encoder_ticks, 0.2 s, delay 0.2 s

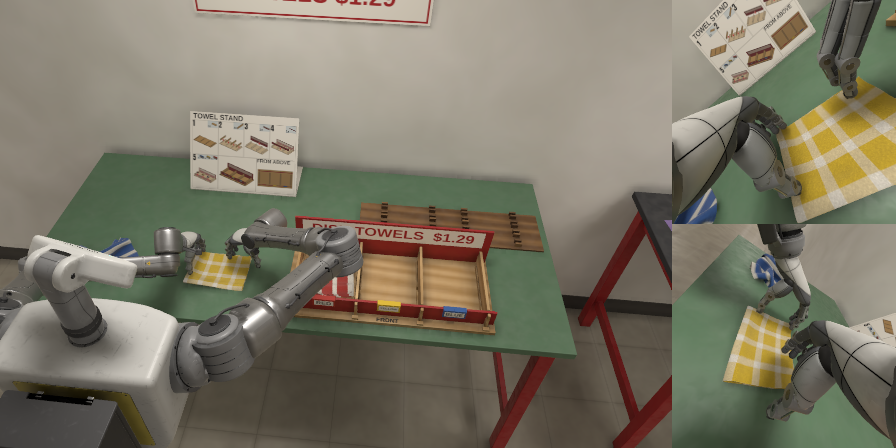R joints 73 49 -91 96 88 -28 -9, 667 -101 72, 0 2 -100, 37 93 2, 85, tips 10 1 134, 24 102 136, 6 101 135, -11 102 132. L joints 51 33 -71 97 21 -73 79, 680 69 37, 2 0 -100, -100 1 -2, 85, tips 10 0 134, 25 -102 135, 7 -102 135, -12 -102 132. Torso joints 762. Base. Camera -453 -502 1363, 71 6 -70, 10 -99 1
2877,2609,1015,3144,3051,1724,1942,85,10,1,134,24,102,136,6,101,135,-11,102,132,2626,2421,1241,3149,2283,1219,2951,85,10,0,134,25,-102,135,7,-102,135,-12,-102,132,762,0,0,2048

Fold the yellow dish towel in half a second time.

2851,2567,1110,3050,3265,1588,1587,84,11,1,134,24,102,136,6,101,135,-11,102,132,2617,2415,1238,3137,2273,1229,2952,85,10,0,134,25,-102,135,7,-102,135,-12,-102,131,762,0,0,2048
